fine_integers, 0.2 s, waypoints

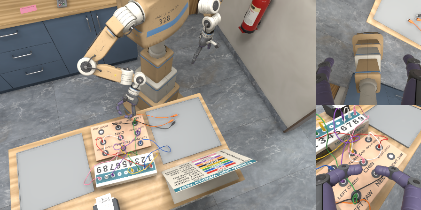R 240 -549 180, 14 -75 -65, -98 -19 0, 19, tips 0 -18 130, 0 18 130. L 347 -18 348, 0 0 -100, 0 -100 0, 126, tips 0 75 146, 0 -74 147. Base. Camera 720 -839 1310, -30 37 -88, 74 67 3
24005,-54872,18009,18879,-15662,8690,1949,0,-1805,13029,0,1805,13023,34728,-1831,34830,-31414,11,12,12610,0,7456,14602,0,-7403,14656,0,0,0

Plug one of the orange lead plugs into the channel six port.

24003,-54887,17987,18885,-15667,8685,1933,0,-1853,13037,0,1794,13030,34728,-1843,34816,-31408,6,16,12610,0,7456,14602,0,-7403,14656,-2745,-1630,903
